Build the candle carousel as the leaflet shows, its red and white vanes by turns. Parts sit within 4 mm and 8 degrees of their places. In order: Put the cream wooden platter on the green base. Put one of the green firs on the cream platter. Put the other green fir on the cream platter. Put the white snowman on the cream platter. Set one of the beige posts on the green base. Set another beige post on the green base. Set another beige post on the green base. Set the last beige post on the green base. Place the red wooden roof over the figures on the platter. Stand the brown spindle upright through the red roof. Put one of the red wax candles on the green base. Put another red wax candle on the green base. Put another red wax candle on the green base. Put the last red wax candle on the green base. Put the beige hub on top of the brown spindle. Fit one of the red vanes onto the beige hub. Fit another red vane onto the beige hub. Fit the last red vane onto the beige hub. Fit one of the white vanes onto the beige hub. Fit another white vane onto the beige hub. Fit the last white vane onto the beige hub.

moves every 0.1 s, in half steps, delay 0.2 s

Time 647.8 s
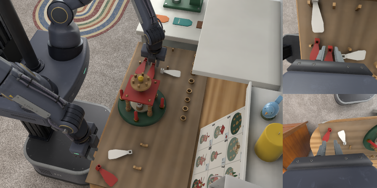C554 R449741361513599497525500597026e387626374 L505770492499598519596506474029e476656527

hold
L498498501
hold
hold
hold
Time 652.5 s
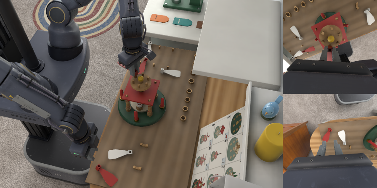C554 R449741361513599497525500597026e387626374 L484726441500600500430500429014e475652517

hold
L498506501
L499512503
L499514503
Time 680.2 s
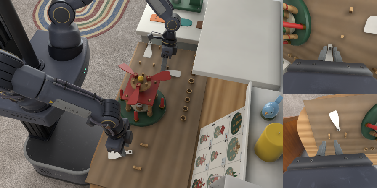C554 R476741365513599497525500597026e407634368 L515770483482592465509537592022e477662534

hold
hold
L500498500500502500487
hold
hold
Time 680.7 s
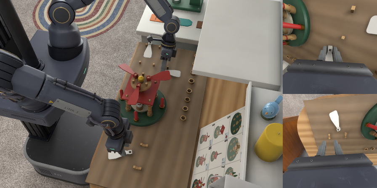C554 R476741365513599497525500597026e407634368 L515772482482592465510537592022e478663534

hold
hold
hold
L498488501
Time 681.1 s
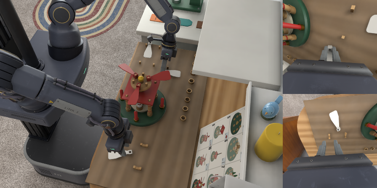C554 R476741365513599497525500597026e407634368 L515772482482592465510537592014e478663534

L497470499499500498495
L494444492503492501500
L488420481509478504500
L479404468518462509500
L472400454521450510500
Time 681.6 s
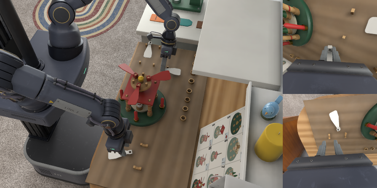C554 R476741365513599497525500597026e407634368 L514764481483592466506536593014e474655532

L467402443523442511500
L462406434525436510500
L460412430524432508500
L459420431523430506500
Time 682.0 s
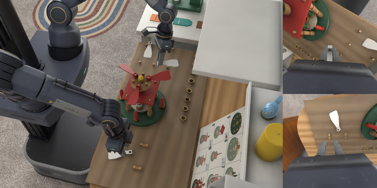C554 R476741365513599497525500597026e407634368 L509744471488596475470521593014e463639520

L457426428524428504500e450460440
L457432423523424502500
L459444427521426498500
L462458434518430495500
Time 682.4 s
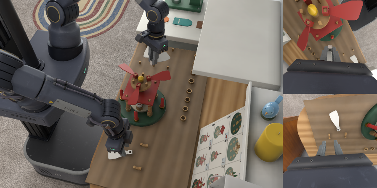C554 R476741365513599497525500597026e407634368 L500728457494599488429504570014e452630507

L469476446513444495500
L478498466507464496500
L487510484504484498500
hold
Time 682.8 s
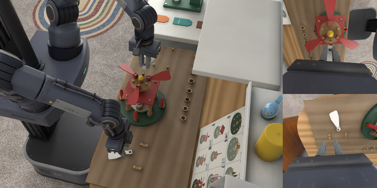C554 R476741364513599497525500597026e407634368 L494721444500600498406500533014e445628496

hold
hold
hold
hold
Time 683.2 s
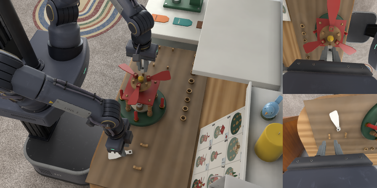C554 R476741364513599497525500597026e407634368 L493723443500600499404501529014e445628495

L499500503
hold
hold
hold
L499498503500498500500
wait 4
L498504501501502502500
L498510501
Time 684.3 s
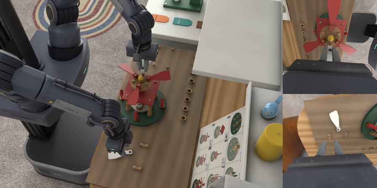C554 R476741364513599497525500597026e407634368 L493723443500600499404500528014e445628495

L499510503
L499508503
L499510503
L498512501
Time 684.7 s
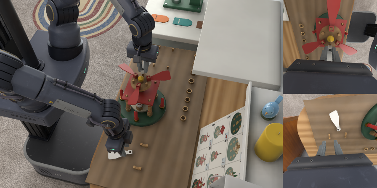C554 R476741364513599497525500597026e407634368 L493725443499600500404500529014e446628494

L498508501
hold
L499500503
hold
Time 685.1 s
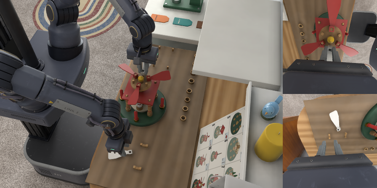C554 R476741364513599497525500597026e407634368 L493726443499600500404499529014e447629493

hold
L496504502500498500500
L496510502500496500500
L496514502
L498512501499496498500
hold
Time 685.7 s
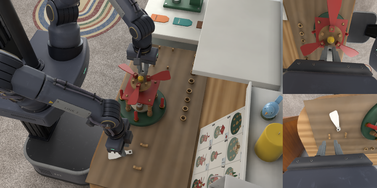C554 R476741364513599497525500597026e407634368 L493728443499600500404499528014e447629493

hold
hold
hold
R498498501500500500496 L499500503500500500510
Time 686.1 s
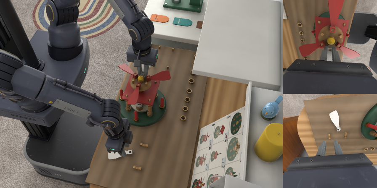C554 R476741364513599497525500597026e407634368 L493729443500600500403500526014e447629492

L499500503500500500506
hold
R499498503
L496498502
hold
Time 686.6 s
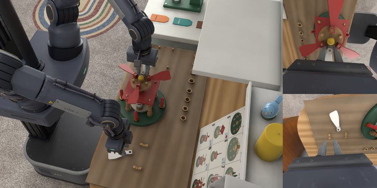C554 R476741364513599497525500597022e407634368 L493729443500600500403500526020e447629492

R498500505504496500500 L498488501
R501504511513488500500 L499470503
R502524521525474501500 L499460516500512500500
R503552532536462500500 L502466544501532497500
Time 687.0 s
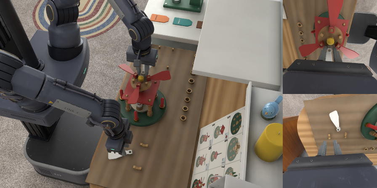C554 R476741365513599499523498597022e407635366 L492728443500600500403500526020e447629493

R503576537542458499500 L504480574500550496500
R504584534540462495500 L506494600501562493500
R502574526531472495500 L504504614501568493500
R501554515516486496500 L504510619502568495500
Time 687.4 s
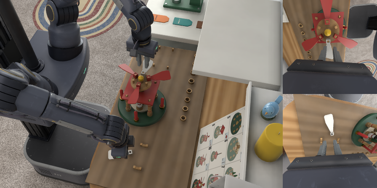C554 R477753371510596527498473596022e411649353 L493722453502600499413502549020e443625505

R499532507505494497500 L506514623504570494500
R499512503 L506516618504568494500
R498502501 L505518621503568492500
L505522616505566493500
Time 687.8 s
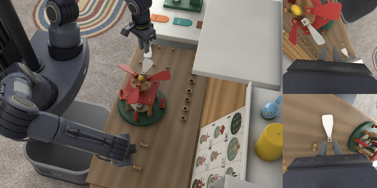C554 R478763373509592538488463592022e414657348 L494724474506600498441505581020e440624517

L505528616505566493500
L506532614507566492500
L506538609507564492500
L503544595507556492500
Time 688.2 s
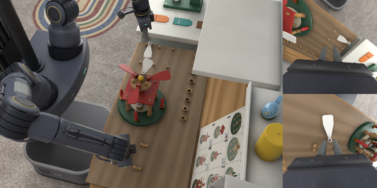C554 R478763373509592538488463592022e414657348 L496730500510599497490504599020e434624531

L502544566504540496500
L501536538504520498500
L501524515502506499500
L498512505
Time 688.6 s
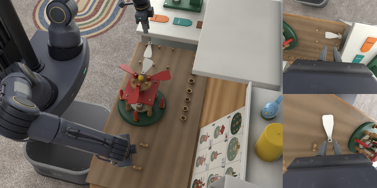C554 R478763374509592538488463592022e414657348 L497739517513599496524501597020e436626535

hold
hold
hold
hold
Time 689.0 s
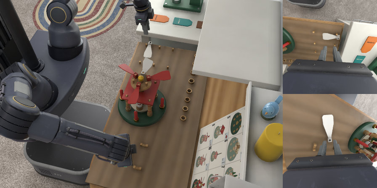C554 R478763374509592538488463592022e414657348 L497741518513599497525500597020e437626535

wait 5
R499506503
R501514506500502500500
R502526513
R504534516
R501534515
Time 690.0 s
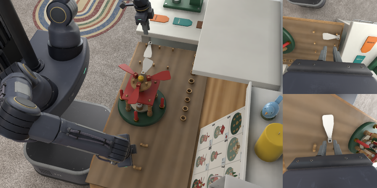C554 R478765374509592538488463592022e415659348 L497741518513599497525500597020e437626535

R501524511
R499512507
hold
hold
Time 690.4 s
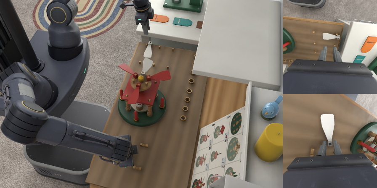C554 R479772377509592538488463592022e418662348 L497741518513599497525500597020e437626535

hold
R498498501500500500487
hold
hold
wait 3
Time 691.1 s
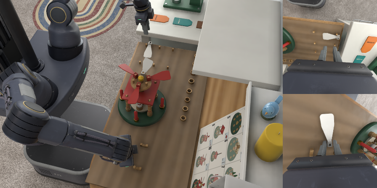C554 R479772377509592538488463592015e418662348 L497741518513599497525500597020e437626535

R498488501
R496468502500500500495
R491442513497498499500
R480420532494496501500
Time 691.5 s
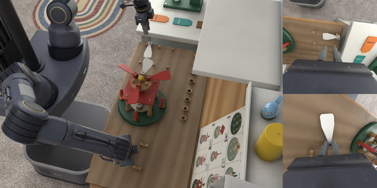C554 R478769377509592538489463592014e417660348 L497741518513599497525500597020e437626535

R470406556489496501500
R465402573485494501500e463414559
R467406586483494502500
R472410595482492505500
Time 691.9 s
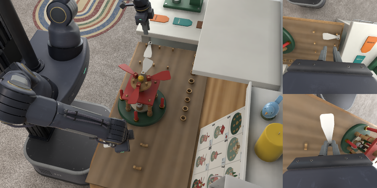C554 R474752387508595532486470594014e411644358 L497741518513599497525500597020e437626535

R481414599481492503500
R492418605481492503500
R507424604479492504500
R523432603479492504500
